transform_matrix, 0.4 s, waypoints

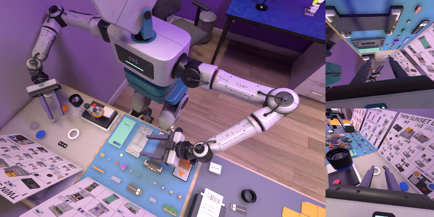R 496 -240 114, 41 76 -51, 87 -48 -1, 40. L 359 216 126, 27 -81 -52, 95 32 0, 68. Base. Camera 495 387 826, -41 -27 -87, -58 81 2
right matrix: 0.254 0.875 0.413 0.496 0.441 -0.485 0.755 -0.240 0.861 -0.010 -0.509 0.114; gripper: 0.040
left matrix: -0.161 0.949 0.272 0.359 0.490 0.316 -0.812 0.216 -0.857 0.003 -0.516 0.126; gripper: 0.068
base: 0.000 0.000 0.000

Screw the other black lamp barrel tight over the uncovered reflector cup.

right matrix: 0.023 0.997 0.069 0.442 0.239 -0.072 0.968 -0.228 0.971 -0.006 -0.240 0.092
left matrix: -0.257 0.925 0.281 0.346 0.622 0.380 -0.684 0.305 -0.739 -0.001 -0.673 0.133
